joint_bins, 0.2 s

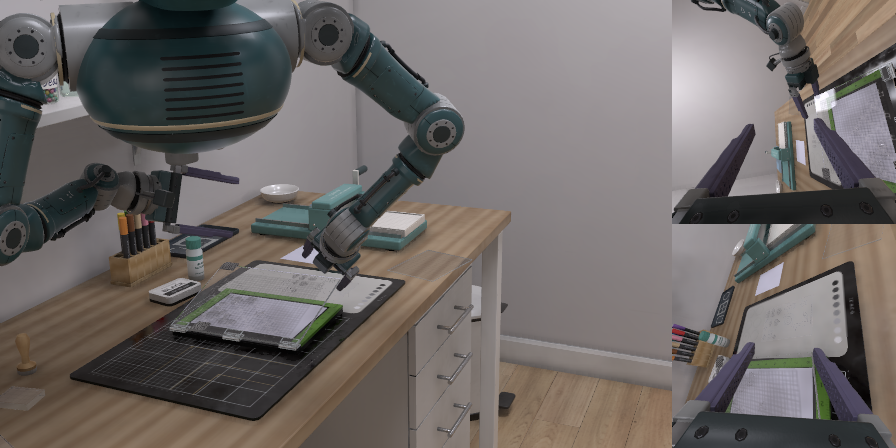R joints 1 57 -76 100 -54 -56 -4, 269 -273 846, 81 -7 -58, -51 -57 -64, 79. L joints -12 23 -38 121 -119 41 -132, 206 -85 1008, 22 -92 -32, -28 25 -93, 80. Torso joints 684. Camera -1189 189 1410, 91 -30 -30, -33 -94 -3

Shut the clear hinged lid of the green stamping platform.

129 117 128 105 119 135 139 250 128 128 128 128 128 128 128 255 128
